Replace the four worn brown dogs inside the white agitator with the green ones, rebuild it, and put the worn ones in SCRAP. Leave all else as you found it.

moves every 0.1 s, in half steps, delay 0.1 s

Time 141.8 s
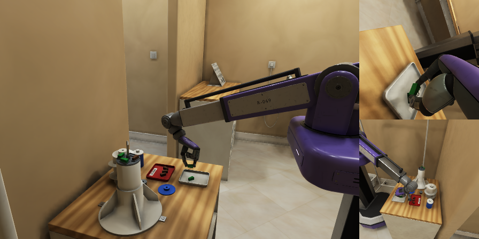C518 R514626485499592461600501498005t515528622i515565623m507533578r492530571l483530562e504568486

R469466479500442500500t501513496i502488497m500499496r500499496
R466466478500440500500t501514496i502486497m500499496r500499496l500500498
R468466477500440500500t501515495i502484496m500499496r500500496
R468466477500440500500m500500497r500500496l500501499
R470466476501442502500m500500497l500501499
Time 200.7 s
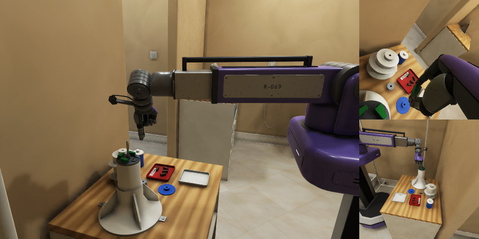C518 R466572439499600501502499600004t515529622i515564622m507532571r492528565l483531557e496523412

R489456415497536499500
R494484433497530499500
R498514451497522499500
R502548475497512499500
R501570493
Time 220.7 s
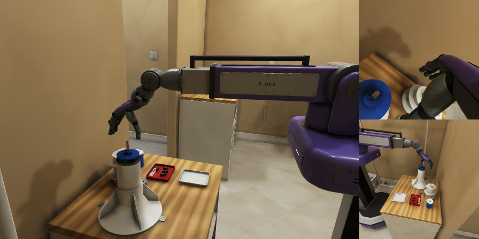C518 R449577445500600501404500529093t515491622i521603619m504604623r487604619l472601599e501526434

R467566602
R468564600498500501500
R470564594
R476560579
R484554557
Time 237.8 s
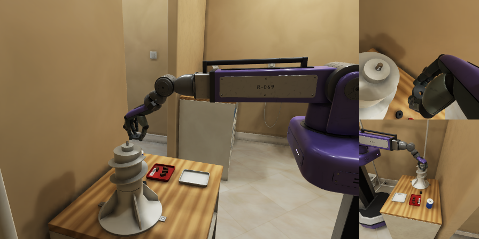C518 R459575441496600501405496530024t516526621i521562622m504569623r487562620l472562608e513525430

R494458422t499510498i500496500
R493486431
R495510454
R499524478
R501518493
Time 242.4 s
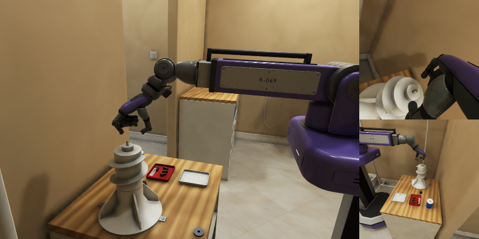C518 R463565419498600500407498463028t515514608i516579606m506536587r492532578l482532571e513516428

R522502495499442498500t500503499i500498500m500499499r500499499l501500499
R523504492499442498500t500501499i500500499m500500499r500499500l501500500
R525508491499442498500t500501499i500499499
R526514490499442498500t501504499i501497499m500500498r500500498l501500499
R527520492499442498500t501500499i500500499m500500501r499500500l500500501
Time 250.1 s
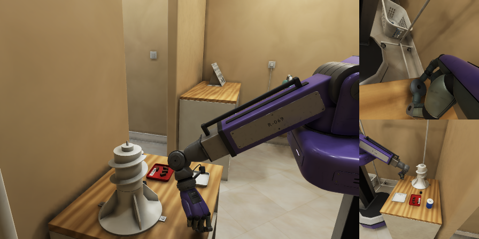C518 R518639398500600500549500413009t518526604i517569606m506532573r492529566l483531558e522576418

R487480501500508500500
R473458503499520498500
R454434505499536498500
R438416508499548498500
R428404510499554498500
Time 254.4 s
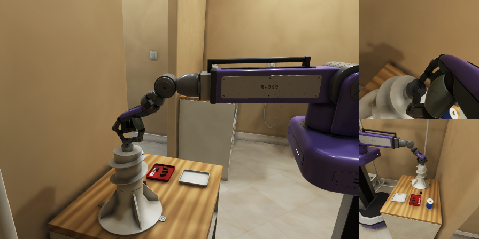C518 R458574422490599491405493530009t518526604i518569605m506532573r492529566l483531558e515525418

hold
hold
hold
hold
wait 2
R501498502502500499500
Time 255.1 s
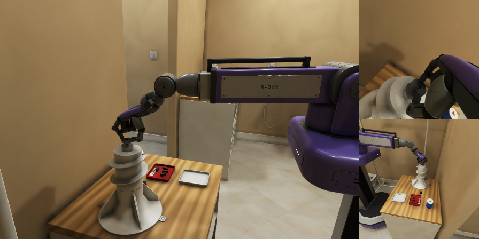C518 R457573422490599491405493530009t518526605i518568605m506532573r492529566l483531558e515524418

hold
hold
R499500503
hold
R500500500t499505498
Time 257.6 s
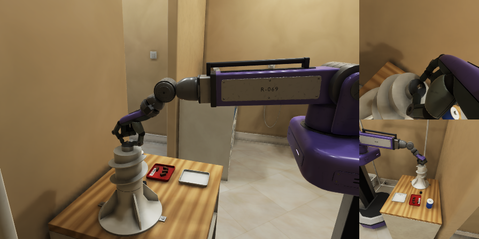C518 R457577422491599492405493530011t517525605i518569605m506532573r492529566l482531558e515527418

Rt499496501i499505500
Rt499495501i499507500m500501507r500500504l500500502
Rm500502509r499501507l500500507
Rm500503510r499501508l500500510
Rm500503507r499502507l500501509
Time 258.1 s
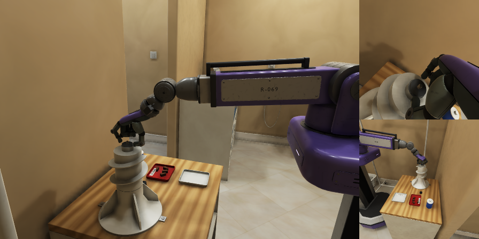C518 R457577422491599492405494530021t516519606i517577605m506534581r492530573l482531564e514527418

Rm500502505r500501503l500500504
R503490501r500501502l500501502
R503468501r500500501l500501502
R501454502
R500454500l500501502
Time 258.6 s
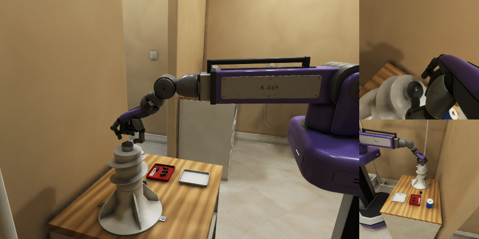C518 R457573422491599492405493530022t516519606i517577605m506536586r491531578l482532569e515525418

R500464500
R503480501
hold
hold
R501500502
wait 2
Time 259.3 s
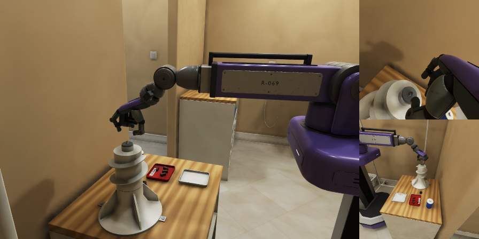C518 R457567422491599492405494530022t516519606i517577605m506536586r491531578l482532570e515519418

Rt501498503i500503504m500502504r500500501
Rt502491510i500511512m499510516r499503512l500501505
Rt502482514i502520514m498530532r497517532l497510521
Rt499476512i504521508m496558531r496549541l492536533
Rt500481506i504511503m498556519r497565528l488556525
Rt500488502i503507499m501534504r499550510l492553508
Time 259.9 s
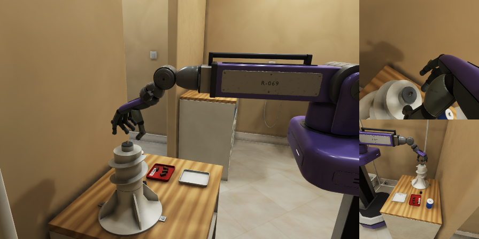C518 R457567422491599492405494530065t518502620i518597620m503566618r488549611l478544593e515519418

Rm501516499r501526498l497533496
Rt499498500r500513497l501516494
Rt497502500i500499500m500498500r500505498l502504498
R503492507500496500500t498506500i500496501m500492500r500498499l502498501
R503488516502492499500t499509500i500493502m500489500r500492500l501494503
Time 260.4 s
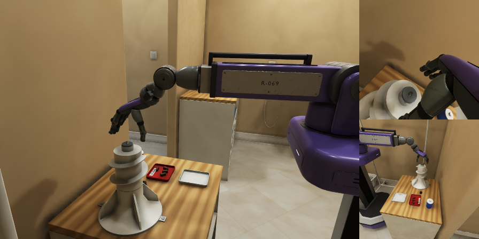C518 R457567422491599492405494530093t516491622i521603619m504602623r488604620l471599600e515519419

R505504541501480497500t499510500i500491503m500489500r500490500
R508530567503468497500t499510500m500489500r500489500l500494502
R510550585505460496500t500511500i500494501m500489500r500489500l500493503
R510564592506456495500t500510500i500494501m500489500r500489500l500492503
R509572579505460498500t500509500i500492501m500489500r500489500
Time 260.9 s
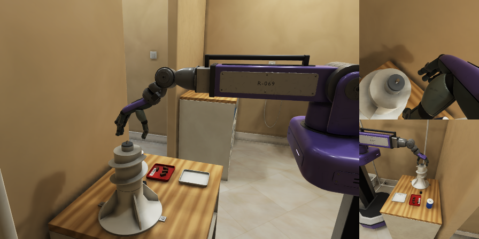C518 R459574437496600493400496504065t515507622i521591622m504584623r488587620l472589604e513526439

R507574560505470498500t500507500i500490501m500495500r500489500l500494502
R506590548505476498500t500506500i500489500m500495500r500495500l501492502
R505606546504478498500t500506500i500489500m500497500r500495500l501495501
R505616546504478500500t500506500i500492500l500495501
R506616543504478500500t500505500i500497500l500496501
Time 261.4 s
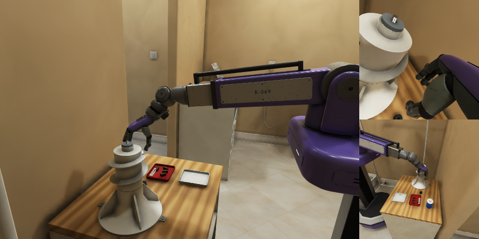C518 R460599452499600496403498478042t515518622i521576623m504574623r488575620l473579607e509546455

R508616542504480498500t500500499i500498500
R506612543504480498500t500501500
R503596531504484500500t500501500
R503578521504490500500
R504558509502494499500
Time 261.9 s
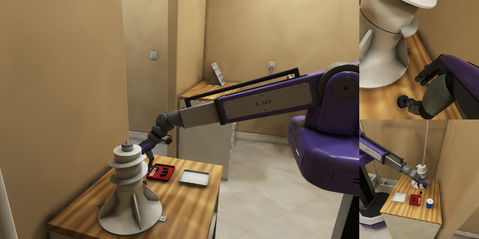C518 R461626462500600499407499462037t515521622i521573623m504573623r488574620l473575608e506567465

R503542503
R503524501
hold
hold
hold
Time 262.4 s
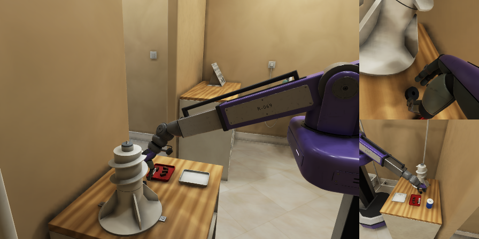C518 R462636463500600500408500460036t515522622i521573623m504573623r488574620l473575608e506575467

R501508502
R502518504
R502522504
R501518502t500502500i500497500m500498500r500497500l500499500
R501510502t500505500i500494500m500495500r500494500l500495500
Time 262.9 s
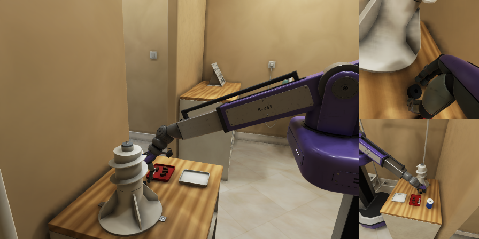C518 R462640464500600500408500460035t515522622i521572623m504573623r488573620l473575608e505579467

Rt500505500i500494500m500495500r500494500
R502500499t500505500i500494500m500495500r500494500l500494500
R502498499t500505500i500494499m500495500r500494500l500494500
Rt500500499i500498500m500495500r500494500l500495500
Rm500495500r500494500l500495500
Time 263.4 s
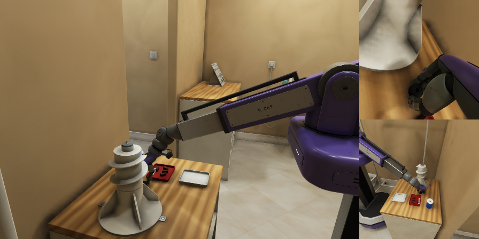C518 R462641464500600500408500460024t515526623i521566623m504566623r488564620l472566608e505579467

Rt500506499i500497500m500500499r500497500l500496500
Rt501514497i500493499m500499499
Rt501517496i500492499m500498499
R502494499t501514496m500496499
R502472499t502514496i499491498m500495498r500499500l500499500
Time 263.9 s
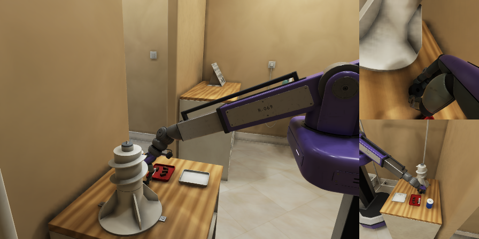C518 R462641464500600500408500460022t515528622i522565623m504566623r488560620l472562608e505579467

R500444496t502514496
R498412486t502515496
R495384474500498500500i499490498
R494376468t502516495
R495372463500498500500t502518494i500488497m501494498
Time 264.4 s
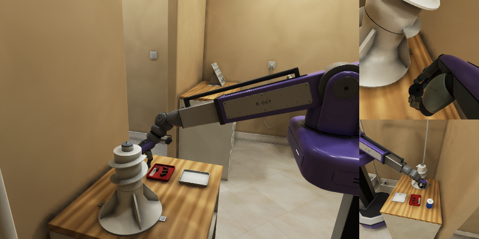C518 R461620460500600500409500459022t515528622i521565623m503566623r488559620l472561608e506564464

R495372463500496500500t502519493
R495376463
R495376463498498501500t502518494i499488497
R496386460498498501500
R493398446498496501500
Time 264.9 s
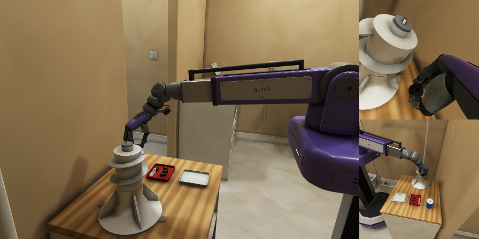C518 R459587450500600500410500457021t515529622i522565623m504566623r488559620l472561608e506536456

R493410431498494501500
R493418416500494500500
R496432412500494500500
R498454416498494501500
R501480428498494501500
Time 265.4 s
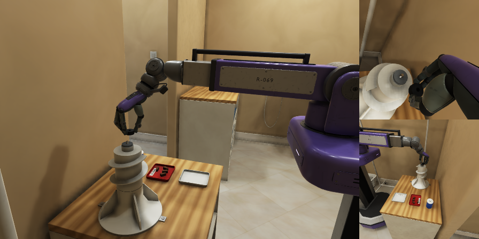C518 R457565428500600501412500452021t515529622i522565623m504566623r488559620l472561608e504516437

R501508453
R503522477497498499500
R503518492
R502506499
hold
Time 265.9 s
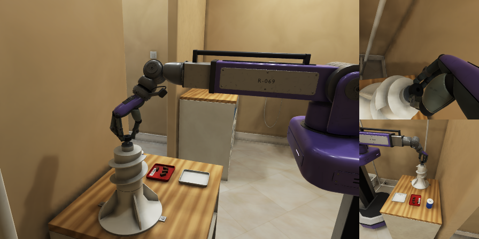C518 R458568421500600500413500451021t515529622i522565623m504566623r488559620l472561608e504518432

hold
R501498502501500502500
R502498504
R503502503501500502500
R503506501
R503510501
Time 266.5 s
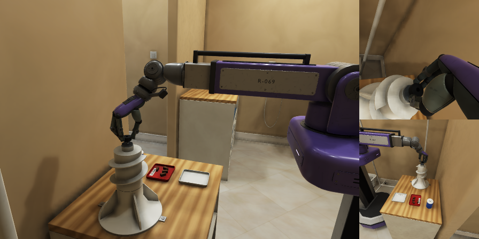C518 R458569421499600500413499451021t515529622i522565623m504566623r488559620l472561608e505519432

R501510502
R501506502
hold
R501498502
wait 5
R500498500500544500500
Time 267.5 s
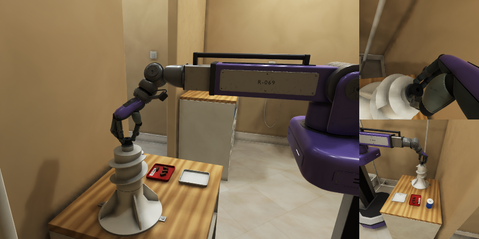C518 R458570421499600500413499451021t515529622i522565623m504566623r488559620l472561608e505520432

R500500500500590500500
R500498500500610500500
R500498500500604500500t502513496i499490498m500495498
R500498500501568502500t501505499i499497500m500498500
R501498502501526502500t501500500i500501500m501500500
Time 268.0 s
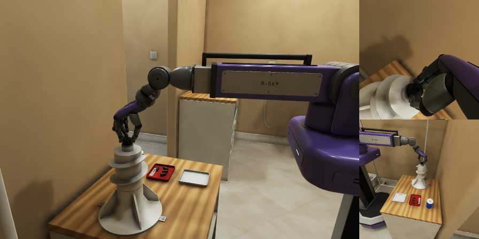C518 R457570421500600500402500518021t514529622i522565623m504566623r488559620l472561608e510520417

R501498502t501500500m500501500r500501500l500501500
Rt501500500i500501500r500502500l500502500
Rt501500500i500501500m500501500r500502500l500502500
Rt501498500i500503500m500503500r500504500l500504500
Rt501494499i500506500m500507500r500508500l500509500
Rt500491499i500509500m500509500r500511500l499514500
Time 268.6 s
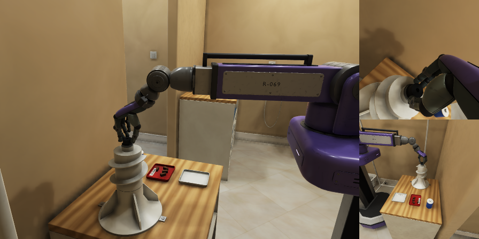C518 R457570421500600500404500529028t515525623i522569624m504569623r488563620l472565608e510520415

Ri499508500m500508500r500512500l500513499
Ri499505499r500511500
Rl501504499
hold
hold
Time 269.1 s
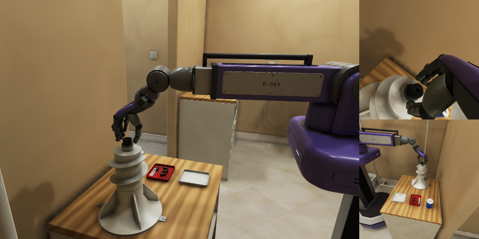C518 R457570421500600500404500529045t515517622i521577623m504578623r488578620l472579607e510520415

R501500502499500498500
R490504507497500493500
R481506511496500486500
R485504511497500488500
R495500504
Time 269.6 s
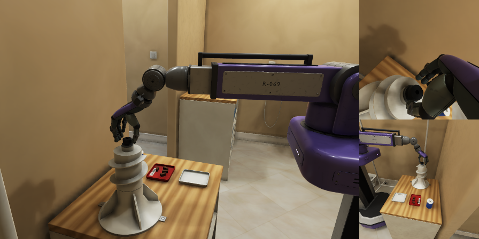C518 R455571422506600498405506529046t515516622i521578623m504578623r488579620l472580607e504519417

Rt500502500
hold
R498500501
R483502492497500493500t500503500
R469504485496500486500
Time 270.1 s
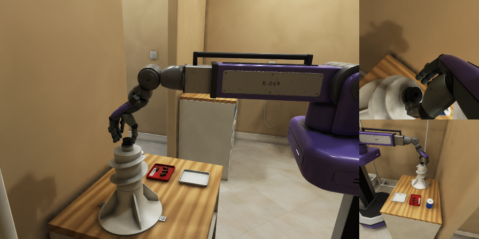C518 R454572422508600498405508529048t515515622i521578623m504578623r488579620l472580607e503519417

R459502492498500490500t501506500
R460500509498500496500t500509499
R473500527t498510499
R487498539t495510499
R507498541t492507499
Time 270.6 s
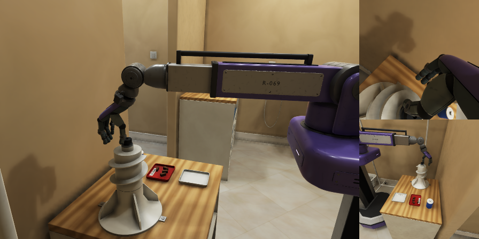C518 R446572423514599495406515529044t522518622i521578623m504578623r488579620l472580607e492519417

R525500532t491502499
R538500516t492497500
R540500496t495493500
R531500477t498491501
R518500466t502489501
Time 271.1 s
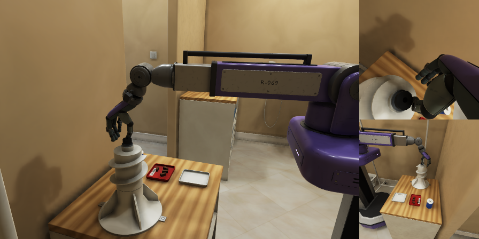C518 R452572426514599496405515529038t507524620i521578623m504578623r488579620l472580607e498519421

R497498464t506490502
R479498468t511494502
R466498482t515500501
R461500502t516506500
R468500525t508511498
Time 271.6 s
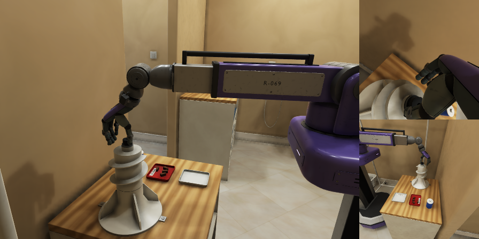C518 R448573420514599496405515529053t519509623i521578623m504578623r488579620l472580607e493519416

R484498538t501510498
R506498539t496508498
R525498532t493505499
R539500518t491499500
R543502498t489492502
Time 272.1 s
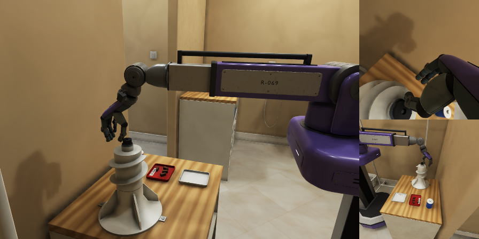C518 R448572428514599495406515529033t524529618i521578623m504578623r488579620l472580607e492519422

R534502478t489484504
R521502464t493477505
R502504460t500474505
R484502463t510478504
R468500482t515491502
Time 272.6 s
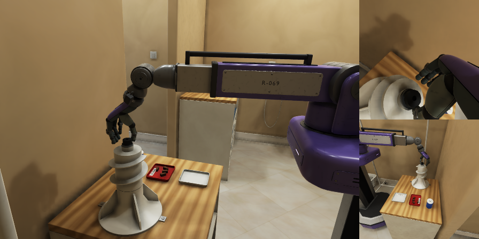C518 R452573422514599496405515529052t502510621i521578623m504578623r488579620l472580607e498519418

R462500504t515500501
R471500524t509507500
R486498537t503510499
R507498541t497511498
R524500535t491510498
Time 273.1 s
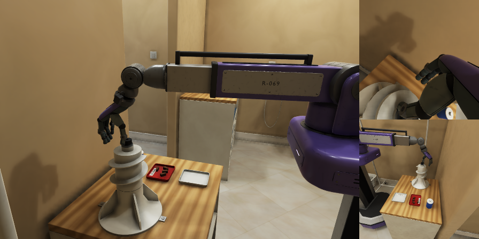C518 R446573425514599495406515529049t532513621i521578623m504578623r488579620l472580607e491519420

R538500521t487505499
R544502505t484497501
R537504484t483488503
R526506469t483479505
R507506462t485472506
